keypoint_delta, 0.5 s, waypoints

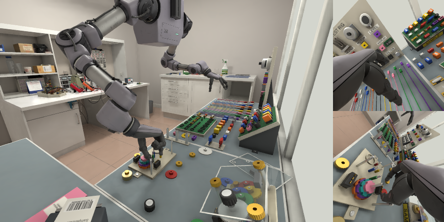R -40 330 475, 33 92 -22, 70 -9 71, 21, tips 15 21 124, 23 72 126, 5 43 74, -11 40 66, -27 38 59. L 381 202 1116, 20 97 -13, -81 24 53, 96, tips 15 12 123, 26 -105 124, 5 -106 125, -16 -106 122, -40 -102 103. Base. Camera 391, 0 31 95, 100 1 0

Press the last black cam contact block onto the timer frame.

R509487514494508532467513522t500507500i498489500m500500500r500500500l500500500 L500500500501500501501499501 B500500500
